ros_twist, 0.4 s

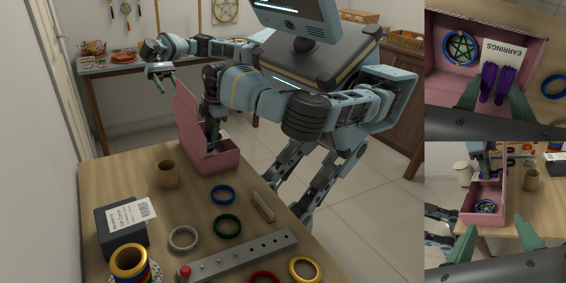R 492 -318 187, 1 86 -51, 99 6 12, 58. L 473 -51 117, 9 -2 -100, 15 99 -1, 41. Base. Camera 901 623 626, -45 -70 -56, -84 54 0

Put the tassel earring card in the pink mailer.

right_twist: {linear: {x: 0.136, y: -0.010, z: -0.001}, angular: {x: 0.36, y: 0.28, z: -0.44}}
right_gripper: {position: 0.058}
left_twist: {linear: {x: 0.000, y: 0.000, z: 0.000}, angular: {x: 0.00, y: 0.00, z: 0.00}}
left_gripper: {position: 0.038}
cmd_vel: {linear: {x: 0.000, y: 0.000}, angular: {z: 0.000}}
